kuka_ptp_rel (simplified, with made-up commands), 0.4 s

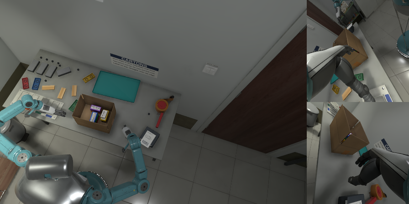R joints 64 40 -33 107 71 -82 -13, 551 -176 180, 14 1 -99, 53 84 9, 48, tips 15 14 125, 21 78 126, 4 78 126. L joints 102 90 -82 115 115 -69 -47, 418 360 186, 6 7 -100, -37 93 4, 96, tips 15 36 107, 21 -130 107, 4 -130 108. Torso joints 227. Base. Camera 188 -432 1758, 39 12 -91, 47 -88 8

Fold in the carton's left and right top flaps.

R: PTP_REL {A1 11.75, A2 -15.23, A3 -9.33, A4 -21.11, A5 0.43, A6 -4.31, A7 -14.53}
R: GRIP(44.8)
R: SET_thumb({thumb_x 0.0, thumb_y 1.8, thumb_z 0.0})
R: SET_index({index_x 0.0, index_y -0.9, index_z 0.0})
R: SET_middle({middle_x 0.0, middle_y -1.2, middle_z -0.5})
L: PTP_REL {A1 1.00, A2 -14.07, A3 -4.34, A4 -16.72, A5 -3.15, A6 1.50, A7 -1.75}
SET_torso({t1 1.1})
